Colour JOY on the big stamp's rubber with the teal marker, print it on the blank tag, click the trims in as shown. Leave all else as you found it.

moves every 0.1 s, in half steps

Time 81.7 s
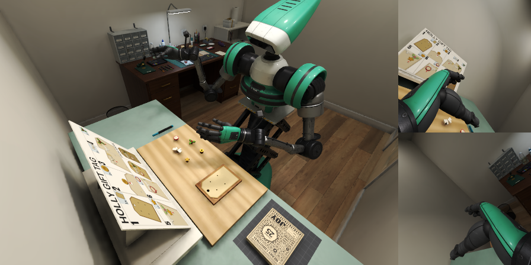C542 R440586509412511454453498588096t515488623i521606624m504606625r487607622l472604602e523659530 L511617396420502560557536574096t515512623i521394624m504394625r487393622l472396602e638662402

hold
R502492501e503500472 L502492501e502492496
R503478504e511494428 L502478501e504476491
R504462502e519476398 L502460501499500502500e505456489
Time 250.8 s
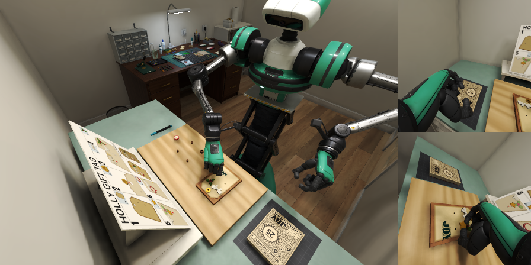C542 R521657362500600495507495400003t518533606i518557608m507544568r490542560l478540555e501601471 L582632333435576490509520598014t517474606i517432608m507457574r490460566l479461560e695575381

R500524497500506500500
R500530497500506500500
R498528499
R498524499e503504500
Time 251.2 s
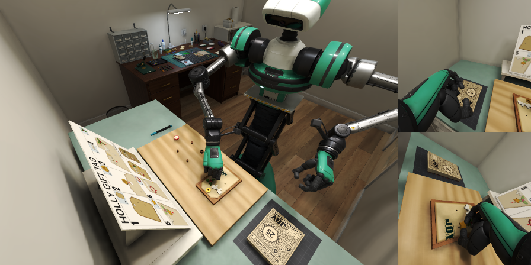C542 R520664362500600495504495400003t518533606i518557608m507544568r490542560l478540555e503604470 L582632333435576490509520598014t517474606i517432608m507457574r490460566l479461560e695575381

R500516500
hold
hold
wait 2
R500500500
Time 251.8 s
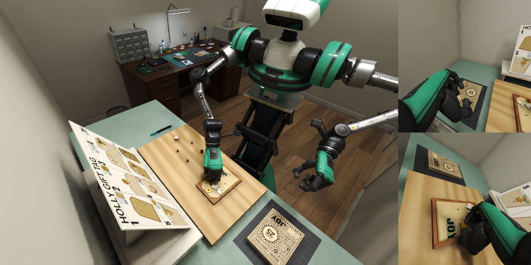C542 R520665362500600495504495400003t518533606i518557608m507544568r490542560l478540555e503604470 L582632333435576490509520598014t517474606i517432608m507457574r490460566l479461560e695575381

R500502500
R500502500497502500500
R500504500
R500504500500500500500
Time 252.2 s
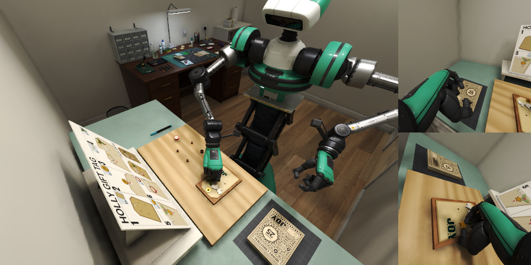C542 R520666362500600494503494400003t518533606i518557608m507544568r490542560l478540555e503604471 L582632333435576490509520598014t517474606i517432608m507457574r490460566l479461560e695575381

R500504500
R500502500
R500504500
hold
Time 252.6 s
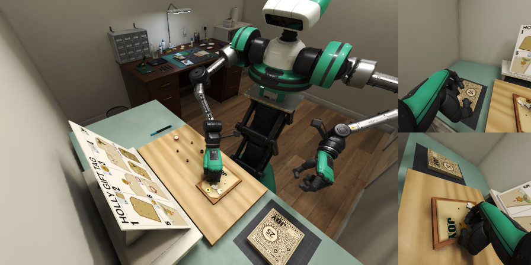C542 R520666362500600494503494400003t518533606i518557608m507544568r490542560l478540555e503605470 L582632333435576490509520598014t517474606i517432608m507457574r490460566l479461560e695575381

R500498500
hold
R500500500
hold
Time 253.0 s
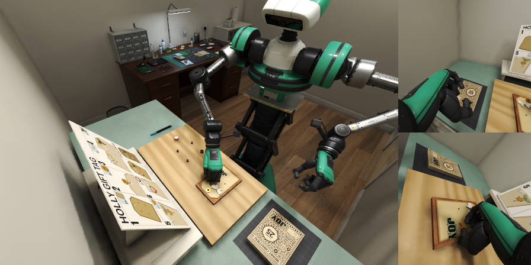C542 R520666362500600494503494400003t518533606i518557608m507544568r490542560l478540555e503605470 L582632333435576490509520598014t517474606i517432608m507457574r490460566l479461560e695575381

hold
hold
Rt500501500
Rt500501500i500499499
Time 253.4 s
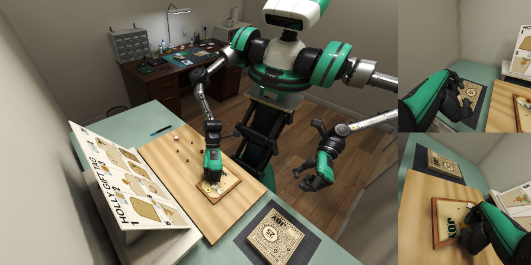C542 R520666362500600494503494400003t518533606i518557608m507544568r490542560l478540555e503605470 L582632333435576490509520598014t517474606i517432608m507457574r490460566l479461560e695575381

Rt500499500i500501500
Rt500498500i500501500
Rt500497500i500502500
Rt500497501i500503500
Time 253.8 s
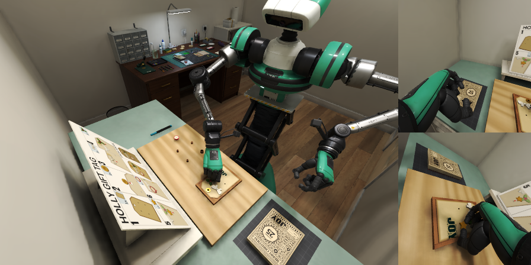C542 R520666362500600494503494400006t518531606i518559608m507544568r490542560l478540555e503605470 L582632333435576490509520598014t517474606i517432608m507457574r490460566l479461560e695575381

Rt499495500i499505500
Ri499503500
Rt500496500
Rt500497500
R500498500
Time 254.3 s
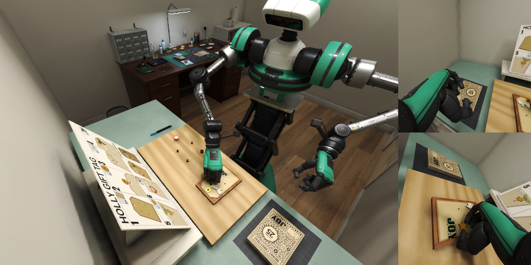C542 R520666362500600494503494400013t517526605i518563608m507544568r490542560l478540555e503605470 L582632333435576490509520598014t517474606i517432608m507457574r490460566l479461560e695575381

R500492500
R502484501t500500501i500502500m499500507r500498506l501499505
R505484504t500500501m499500506
R506490505500498500500t500502500i500498499m500500503r500499503l501499502
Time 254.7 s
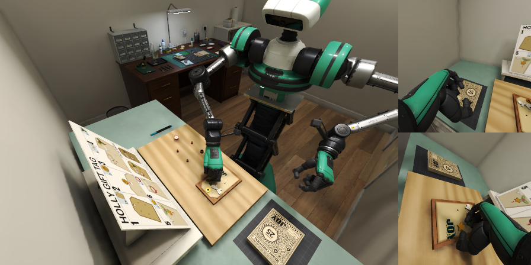C542 R521664362500600494503494400014t517525606i518565608m506543573r490540565l479539559e502604471 L582632333435576490509520598014t517474606i517432608m507457574r490460566l479461560e695575381

R505496504t500504500i500501499m500500501r500500501l500500501
R502498501t500502500i500499499
Rt500502500i500502500
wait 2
Rt500505500i500496500
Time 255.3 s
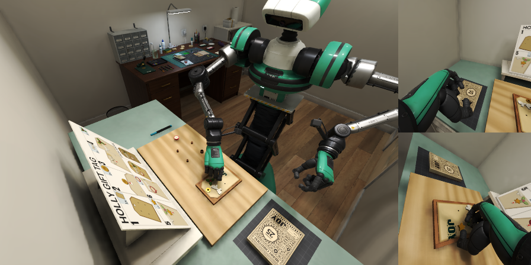C542 R521663362500600494504494400011t517529606i518565607m506543574r490540566l478539560e502604471 L582632333435576490509520598014t517474606i517432608m507457574r490460566l479461560e695575381

hold
Ri500495500
Ri500495500
Rt500501500i500495500
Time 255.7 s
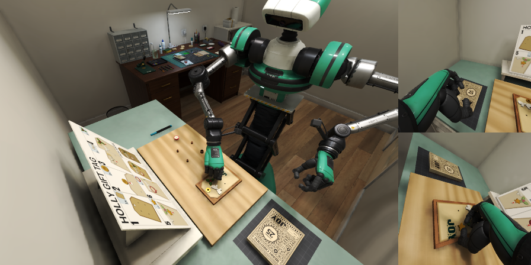C542 R521663362500600494504494400003t517533606i518560608m506543574r490540566l478539560e502604471 L582632333435576490509520598014t517474606i517432608m507457574r490460566l479461560e695575381

Rt500502500i500495500
Rt500503500i500495500
Ri501495500
Rt501503500i501495500
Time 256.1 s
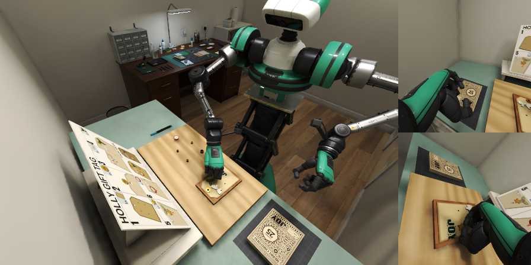C542 R521663362500600494504494400000t517536606i519554608m506543574r490540566l478539560e502604471 L582632333435576490509520598014t517474606i517432608m507457574r490460566l479461560e695575381

Rt500503500
Rt500503500
Rt500504500
R500502500t500504500
R500510500t500501499i500498499
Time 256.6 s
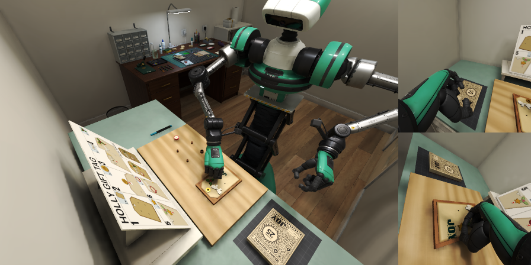C542 R521664362500600494504494400000t517540607i519552609m506543574r490540566l478539560e502604471 L582632333435576490509520598014t517474606i517432608m507457574r490460566l479461560e695575381

R502516501t500502498i500497498m500500498r500501498l501500498
R502518501m500500497r500500497
R502522501t501505497i501494497m500500497r500500497l501500497
R502526501503500500500t502509496i502491495m500500497r500500497
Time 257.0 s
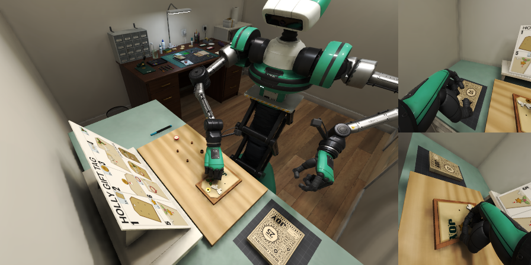C542 R521665362500600493504493400000t517540605i519551607m506543571r490540563l479539557e503605471 L583632333435576490509520598014t517474606i517432608m507457574r490460566l479461560e695575381

R500532503t502509496m500500497r500500497l500500498
R500536503m500500497r500500497l500500498
R500538503m500500497r500500497l500501498
Rm500500497r500501497l501501498
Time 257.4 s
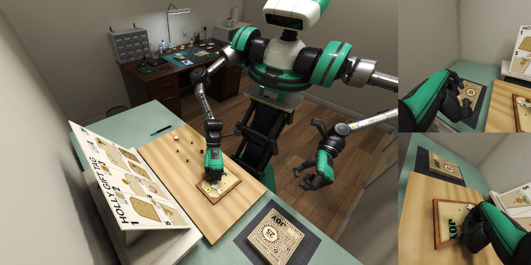C542 R521666362500600493504493400000t517540604i520550606m506543567r490540560l479540554e503605470 L583631333435575490509520598014t517474606i517432608m507457574r490460566l479461560e695575381

Rm500500497l500501498
Rm500500497r500501498l500501498
Rm500501498r500501498l500501498
R502528504t502507498i501495498m500501500r500501500l500500499
R502512504t500497502i499507502m500499503r500500503l500500501
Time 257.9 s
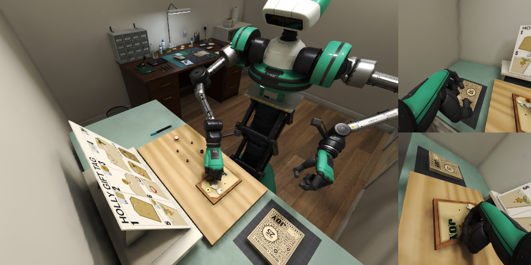C542 R521666362501600493504493400000t517540604i520550605m506544564r490541557l478541551e503605470 L583632333435575490509520598014t517474606i517432608m507457574r490460566l479461560e695575381

R499488507t499485503i497520502m500499507r499501505l501498506
R494458511t498479503i496524502m500500506r500499506l500499504
R476444530500494500500t499483501i497518501m500500506r500500504
R450460560500486500500t500491500i499507500m500500505l500500502e458472559
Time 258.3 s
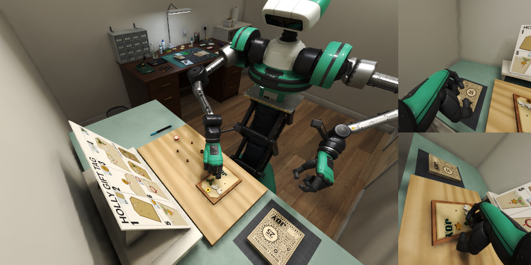C542 R520660363500600495504495400019t516524607i517571608m506543570r490541563l478540556e500602474 L582632332435576490509520598014t517474606i517432608m507457574r490460566l479461560e695575381

R431482580500482500500t501497500m500500503r500500502
R423494587500480500500
R421498588500480500500l500500502
R421498588501480498500r500499501
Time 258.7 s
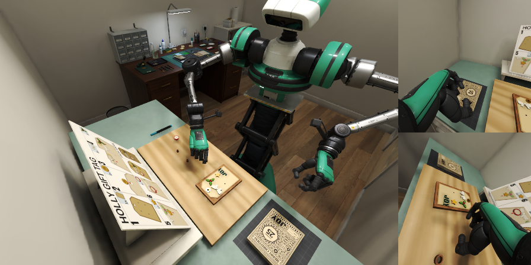C542 R504656382501600494519494402026t517519607i516575608m506543574r490541565l478540558e492599492 L582632333435576490509520598014t517474606i517432608m507457574r490460566l479461560e695575381

R421498588501478498500
R421498588500478500500l501499501
R423500590500480500500
R421498588501480498500e496484556
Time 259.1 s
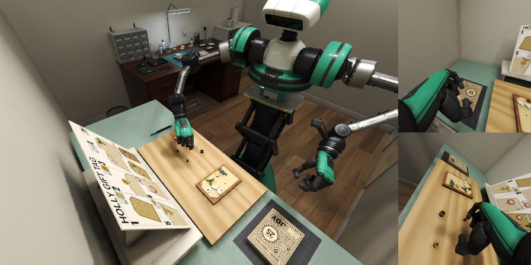C542 R490656399501600494532494405026t517519607i516575608m506543574r490540566l479539560e490597507 L582632333435576490509520598014t517474606i517432608m507457574r490460566l479461560e695575381

R425498584503480500500
R431498576502482501500
R448504558500486500500
R468510536501492498500
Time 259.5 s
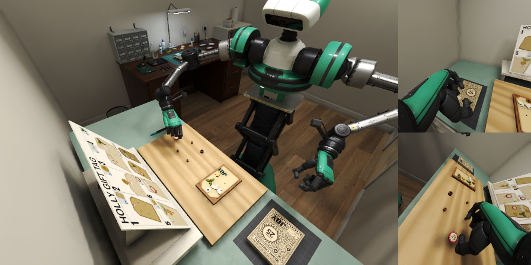C542 R473656417502600494545494411026t517519607i516575608m506543574r490540566l479539560e490595516 L582632333435576490509520598014t517474606i517432608m507457574r490460566l479461560e695575381

R486514517
R495508506
hold
hold
hold
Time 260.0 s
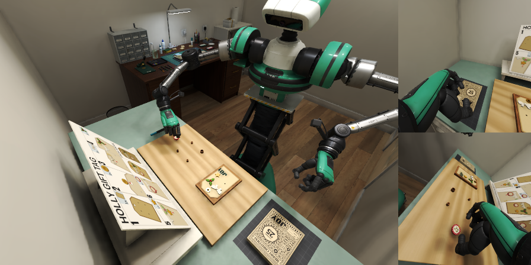C542 R472658420503600495546495411026t517519607i516575608m506543574r490540566l479539560e490595516 L582632333435576490509520598014t517474606i517432608m507457574r490460566l479461560e695575381

hold
R500502500500498500500
R500504500499496502500
R502508501499494502500
R503510503500492500500
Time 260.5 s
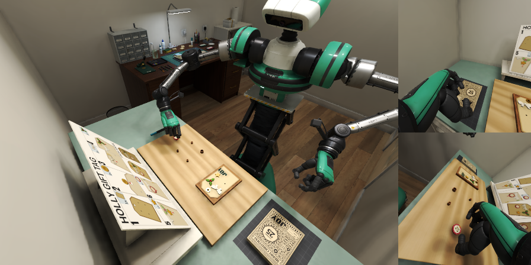C542 R472659420502600495549494413026t517519607i516575608m506543574r490540566l479539560e490596516 L582632333435576490509520598014t517474606i517432608m507457574r490460566l479461560e695575381

R503510503500492500500
R500510503502494501500
R500512503502494501500
R502512501500494500500
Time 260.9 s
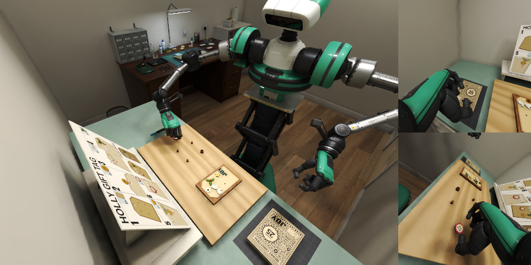C542 R472661420502600496553495415026t517519607i516575608m506543574r490540566l479539560e491597514 L582632333435576490509520598014t517474606i517432608m507457574r490460566l479461560e695575381

R502510501500494500500
R502510501500496500500
R502510501
R500510500
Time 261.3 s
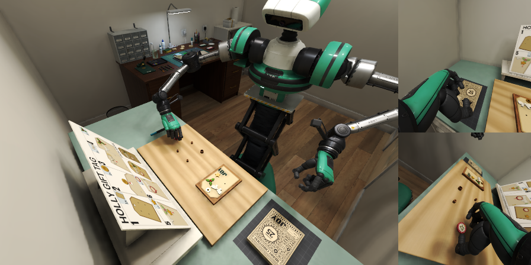C542 R472664421502600496556495417026t517519607i516575608m506543574r490540566l479539560e491598513 L582632333435576490509520598014t517474606i517432608m507457574r490460566l479461560e695575381

R500510500
R500510500
R500510500
R500510500
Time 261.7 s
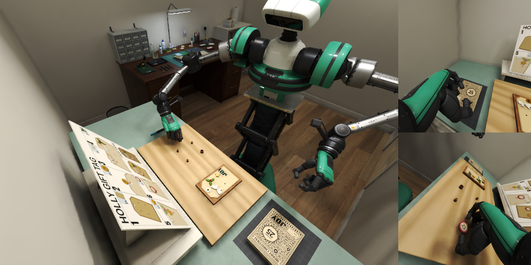C542 R472666421503600496556495417026t517519607i516575608m506543574r490540566l479539560e491599513 L582632333435576490509520598014t517474606i517432608m507457574r490460566l479461560e695575381

R500512500
R500512500
R500510500
R500510500
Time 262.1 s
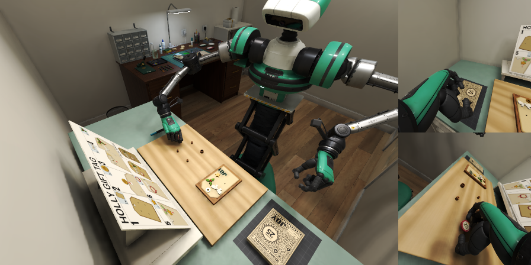C542 R472668421503600496556495417026t517519607i516575608m506543574r490540566l479539560e491600512 L582632333435576490509520598014t517474606i517432608m507457574r490460566l479461560e695575381

R500510500
R500510500
R500500500t499500500
hold
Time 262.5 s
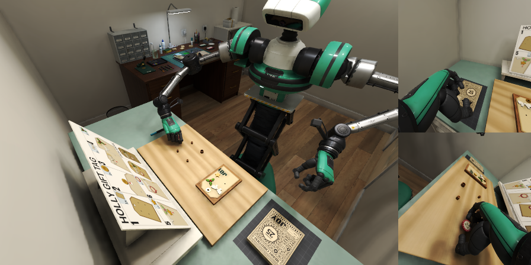C542 R472669421502600496556495417026t516519607i516575608m506543574r490540566l479539560e492601512 L582632333435576490509520598014t517474606i517432608m507457574r490460566l479461560e695575381

hold
hold
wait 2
R500494500
R500488500
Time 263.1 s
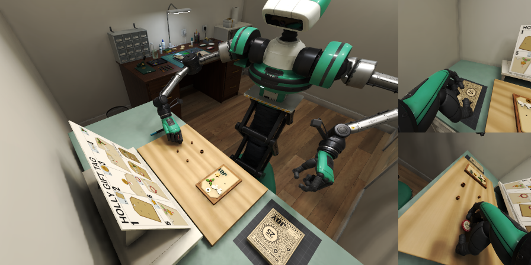C542 R472669421502600496556495417026t516519607i516575608m506543574r490540566l479539560e492601512 L582632333435576490509520598014t517474606i517432608m507457574r490460566l479461560e695575381

R499488502
R500492500
hold
hold
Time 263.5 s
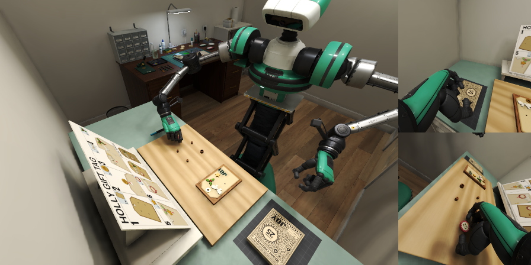C542 R472667421502600496555495417026t516519607i516575608m506543574r490540566l479539560e491600512 L582632333435576490509520598014t517474606i517432608m507457574r490460566l479461560e695575381

hold
R500500503t501505500i501495500
R502500504
R502500504i501495500
Ri500495500
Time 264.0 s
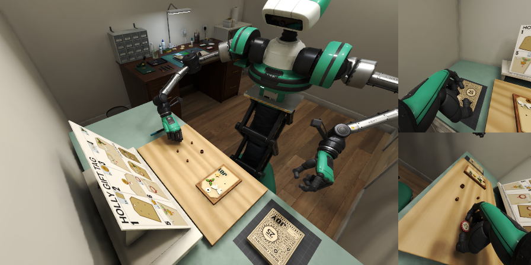C542 R472667421502600496556495417019t517523607i517571608m506543574r490540566l479539560e491600513 L582632333435576490509520598014t517474606i517432608m507457574r490460566l479461560e695575381

Ri500495500
Rt500502500i500495500
Rt500503500i500499500
Rt501504500i500501500
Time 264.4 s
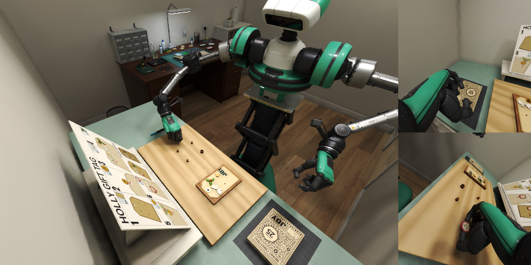C542 R473667421502600496556495417014t517525607i517566608m506543574r490540566l479539560e491600513 L582632333435576490509520598014t517474606i517432608m507457574r490460566l479461560e695575381

Rt500500499i500499500
Rt500501499i501496499m500500499r500500499l500500499
Rt500502499i501494498m500500497r500500497l500500497
Rm500500497l501500497
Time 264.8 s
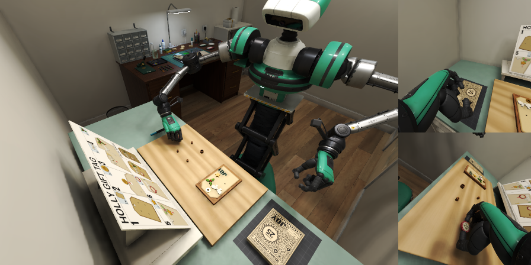C542 R473667421502600496556495417013t517526606i518565608m506543573r490540565l479539559e491600513 L582632333435576490509520598014t517474606i517432608m507457574r490460566l479461560e695575381

Rt500503499m500500497r500500497
Ri501495498m500500497r500500497l501501497
Rm500500497
Rm500500497r500500497l500500498
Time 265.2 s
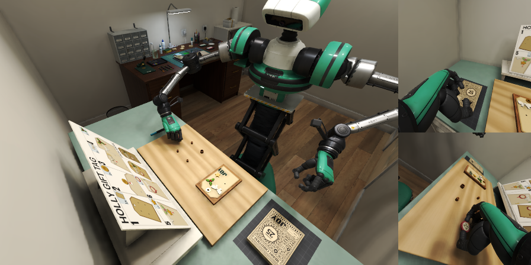C542 R472667421502600496556495417012t517527606i518565608m506543569r490540561l479540555e491600513 L582632333435576490509520598014t517474606i517432608m507457574r490460566l479461560e695575381

Rm500500497l500500498
hold
R500498500m500501498r500501499l500501499
R500488500
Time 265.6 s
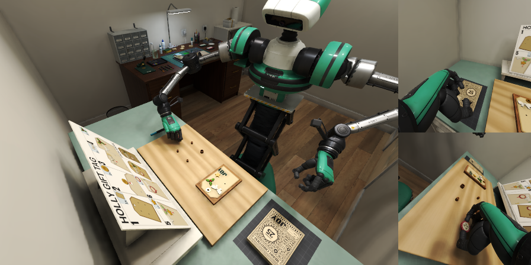C542 R472667421502600496556495417012t517527606i518565608m506544566r490540559l479540553e491600513 L582632333435576490509520598014t517474606i517432608m507457574r490460566l479461560e695575381

R500476500
R500460500r499501499l500501499
R505450497501502498500
R525454472501510498500
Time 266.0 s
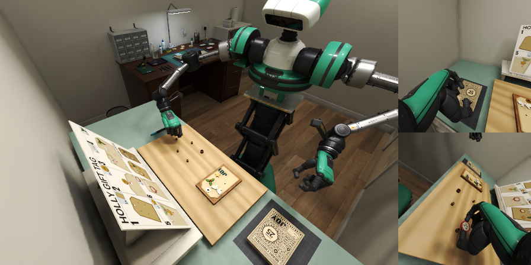C542 R473658420503600496554495416013t517527607i518565608m506544565r490541558l478541552e491597515 L582632333435576490509520598014t517474606i517432608m507457574r490460566l479461560e695575381

R549468442500520500500
R568486419500528500500
R575494409498532499500e497500459
R578498406498532499500
